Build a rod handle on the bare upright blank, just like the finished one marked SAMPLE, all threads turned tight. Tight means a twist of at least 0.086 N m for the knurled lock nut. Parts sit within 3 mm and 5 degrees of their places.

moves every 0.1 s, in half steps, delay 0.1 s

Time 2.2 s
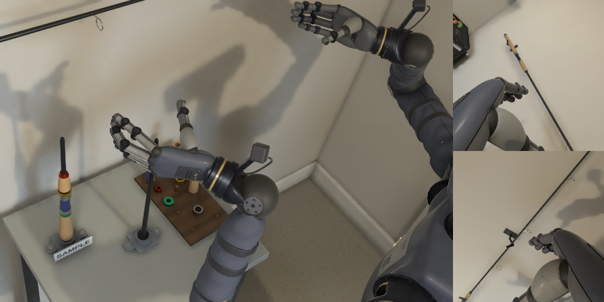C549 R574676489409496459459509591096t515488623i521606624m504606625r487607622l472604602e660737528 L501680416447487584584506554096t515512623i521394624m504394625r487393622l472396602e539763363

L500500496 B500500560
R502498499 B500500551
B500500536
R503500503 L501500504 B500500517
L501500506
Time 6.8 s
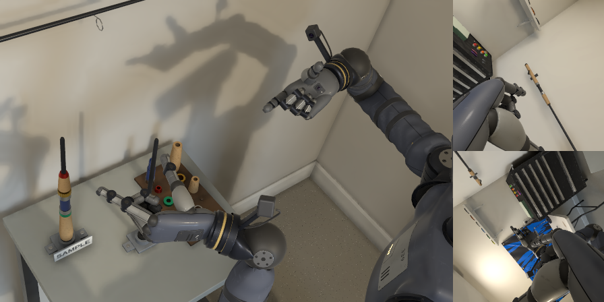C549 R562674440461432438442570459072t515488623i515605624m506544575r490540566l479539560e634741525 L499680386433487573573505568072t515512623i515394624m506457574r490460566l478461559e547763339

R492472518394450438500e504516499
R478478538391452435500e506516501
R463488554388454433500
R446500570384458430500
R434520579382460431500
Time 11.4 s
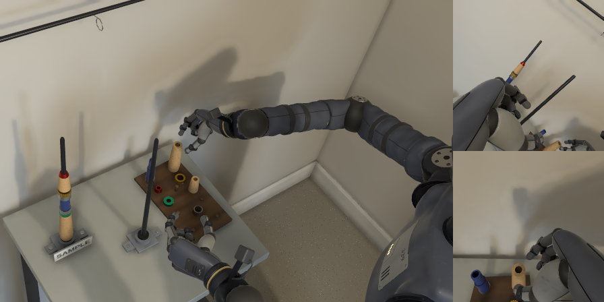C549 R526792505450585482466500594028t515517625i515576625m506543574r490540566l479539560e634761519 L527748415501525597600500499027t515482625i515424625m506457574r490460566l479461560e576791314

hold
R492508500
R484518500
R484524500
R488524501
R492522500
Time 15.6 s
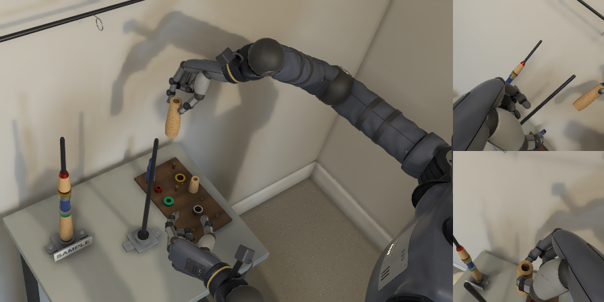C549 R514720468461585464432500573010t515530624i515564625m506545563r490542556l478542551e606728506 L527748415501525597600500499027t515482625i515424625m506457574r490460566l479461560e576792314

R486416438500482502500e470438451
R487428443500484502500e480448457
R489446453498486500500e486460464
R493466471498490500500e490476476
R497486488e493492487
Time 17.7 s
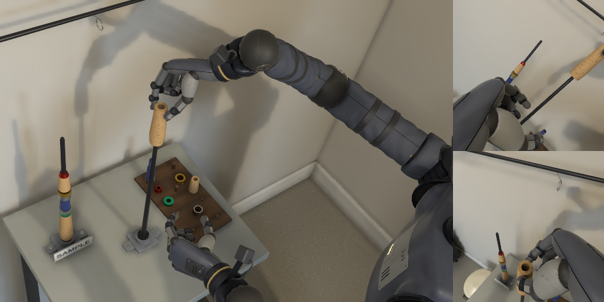C549 R507706447466585459422498563010t515530624i515564625m506545563r490542556l478542551e595714489 L527748415501525597600500499027t515482625i515424625m506457574r490460566l479461560e576791314

R500568502
R500580502e510550526
R500588500
R500592500
R500594500
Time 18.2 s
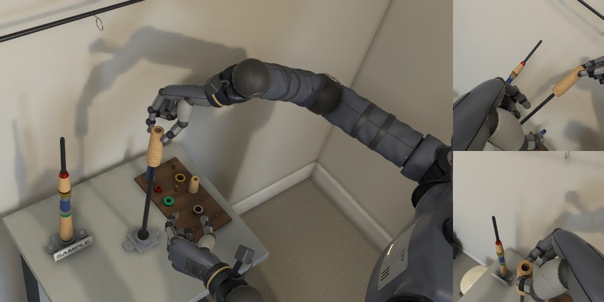C549 R506725447466585460422498563010t515530624i515564625m506545563r490542556l478542551e597727495 L527748415501525597600500499027t515482625i515424625m506457574r490460566l479461560e576792314

R500594500
R500592500
R500592500e515550511
R500592500e517546511
R500592500e518550508
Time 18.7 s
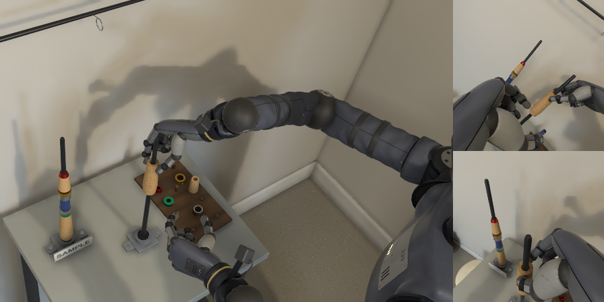C549 R506753447466585459422498562010t515530624i515564625m506545563r490542556l478542551e601745499 L527748415501525597600500499027t515482625i515424625m506457574r490460566l479461560e576791314

R502592500e517552504
R502592500e517548502
R500592500e516544500
R500592502
R500586502
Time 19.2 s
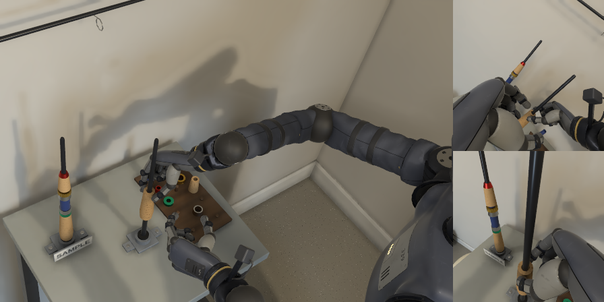C549 R506778447466585459422498562010t515530624i515564625m506545563r490542556l478542551e606758499 L527748415501525597600500499027t515482625i515424625m506457574r490460566l479461560e576791314

R500574500
R500556500
R500538500
R500518500
hold
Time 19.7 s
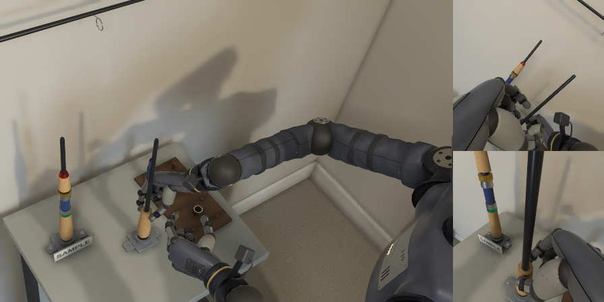C549 R506794447466585459422499562010t515530624i515564625m506545563r490542556l478542551e608765498 L527748415501525597600500499027t515482625i515424625m506457574r490460566l479461560e576791314

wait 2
Rt500513496i502486496
Rt500504499i501495499
Rt500499500i500501500
Rt500498500i500502500
R500502500t500497500i500503500
Rt500496500i500504500
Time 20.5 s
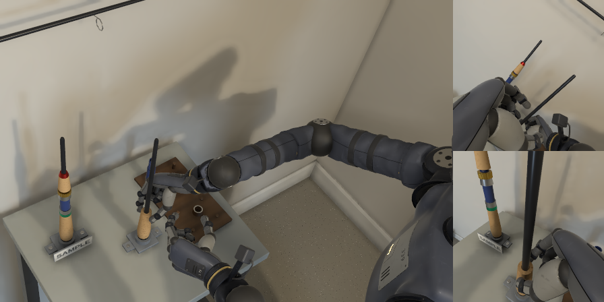C549 R506794447466585459422499562013t515527624i515567625m506545563r490542556l478542551e608765498 L527748415501525597600500499027t515482625i515424625m506457574r490460566l479461560e576791314

Rt500495500i500504500m500499505r500500503l500499501
Rt500497500m500500506r500499504l501498505
Rm500500506r500500505l500499504
Rm500500506r500500504l500499503
R503500503m500499504r500500503l500500502
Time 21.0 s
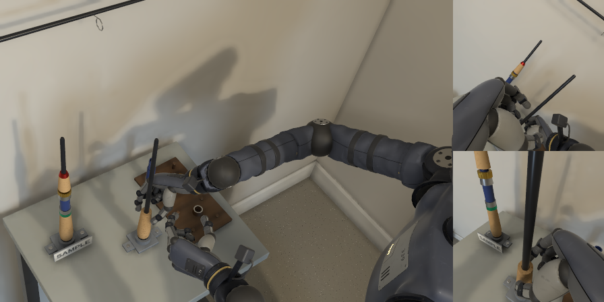C549 R506794447466585459422499562020t515523624i515571625m506544570r490542561l478540555e608765498 L527748415501525597600500499027t515482625i515424625m506457574r490460566l479461560e576791314

R514500517m500500503e515494521
R526502535500498500500m500500502r500500502l501500502
R531506548502490500500
R531516555503482497500l500500502
R525522556507474496500r500499501
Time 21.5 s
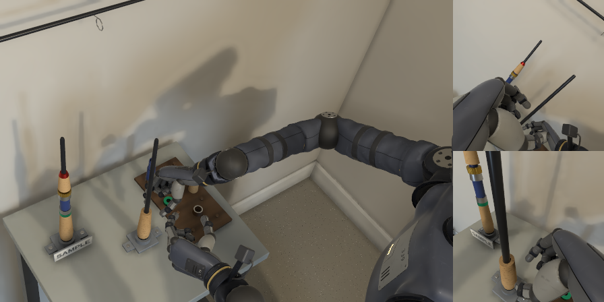C549 R512796455468585459419498559020t515522624i515571625m507543574r490542564l479539558e614764504 L527748415501525597600500499027t515482625i515424625m506457574r490460566l479461560e576791314

R518528553509466494500l500500501
R516532554509462494500r500499501
R517532556507462496500
R517534558509464496500
R517536556509464496500
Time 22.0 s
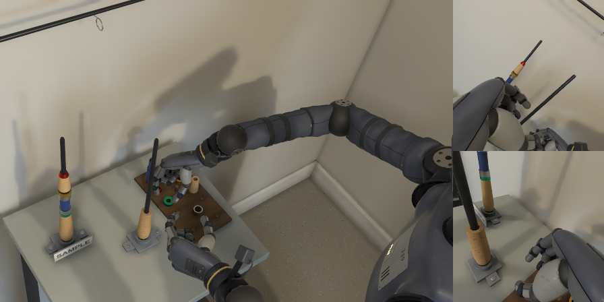C549 R518804470486590458405499530020t515522624i515571625m507543574r490541566l478539559e623761513 L527748415501525597600500499027t515482625i515424625m506457574r490460566l479461560e576791314

R514538544507468496500
R509536531505476497500
R505522513e498496500
R501508504502496500500e498496500
hold
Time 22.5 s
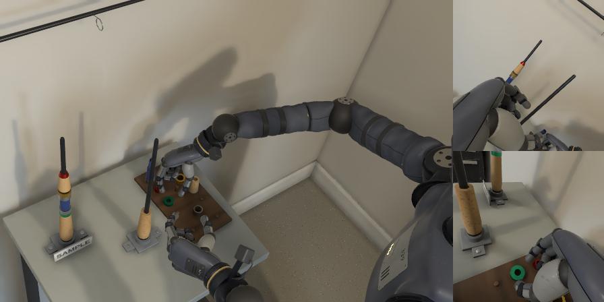C549 R521812479497592461400500510020t515522624i515571625m507543574r490541566l478539559e625760515 L527748415501525597600500499027t515482625i515424625m506457574r490460566l479461560e576791314

hold
R498512490
R496526482
R496532484
R498528492
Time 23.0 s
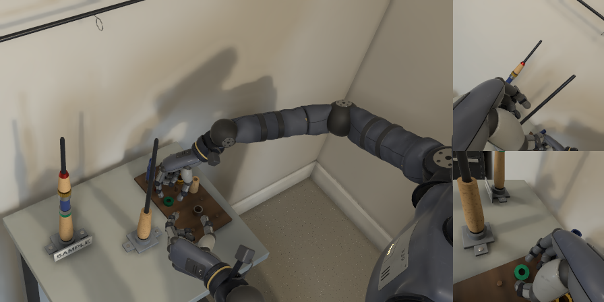C549 R520816477497592461400500509020t515522624i515571625m507543574r490541566l478539559e624761514 L527748415501525597600500499027t515482625i515424625m506457574r490460566l479461560e576791314

R500518498
hold
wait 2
Rt500505500i500495500
hold
Ri500495500
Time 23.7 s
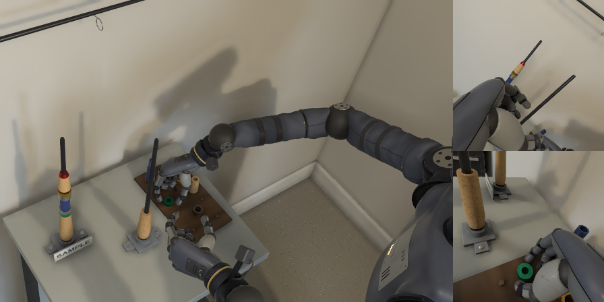C549 R520818476497592461400500509019t516522624i515570625m507543574r490541566l478539559e623763512 L527748415501525597600500499027t515482625i515424625m506457574r490460566l479461560e576791314

Rt499501500i500498500
R502504500t499504499i500495499m500500498r500500499l501500499
Rt499505499i500495499m500500497r500500497l501500498
R502496502m500500497l501500497
R500480502m500500497r500500497
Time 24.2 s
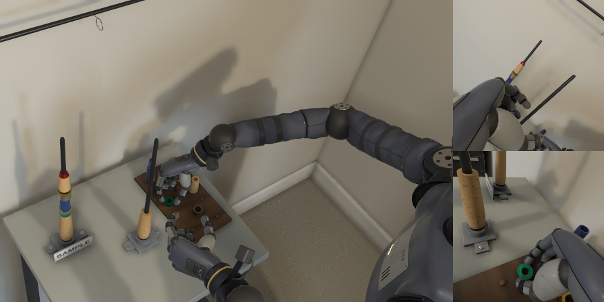C549 R520818476497592461400500509012t516527624i515565625m507543572r490541564l479539558e623763512 L527748415501525597600500499027t515482625i515424625m506457574r490460566l479461560e576791314

R498460500i500496499m500500497r500501498l500501498
R500444498
R499432496500504500500
R498420490500510500500e497460515
R497412486500514500500
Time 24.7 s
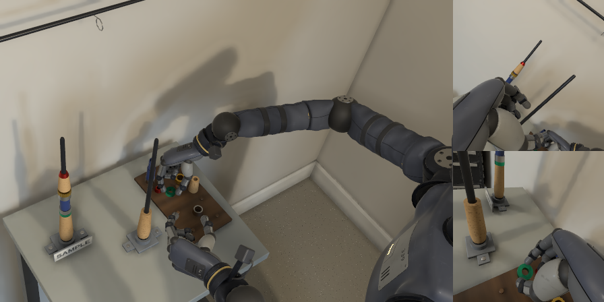C549 R520805476496592461401500511012t515527624i515565625m507543569r490541561l479541555e623758515 L527748415501525597600500499027t515482625i515424625m506457574r490460566l479461560e576791314

R495404485500516500500
R494398483500518500500
R494398483500518498500
R494398483500518498500e479450497
R494396481500518500500e478446495
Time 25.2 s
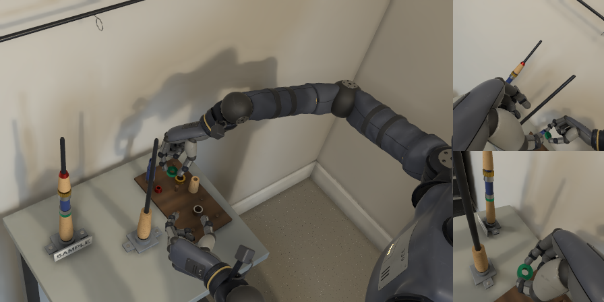C549 R518775471489592462404501529012t515527624i515565625m507543569r490541561l479541555e619744516 L527748415501525597600500499027t515482625i515424625m506457574r490460566l479461560e576791314

R494398483500518500500e477450491
R494398481500516500500e474450485
R493400479500514500500t501504499r500500499e471444482
R490400476500516500500
R489402472500518500500
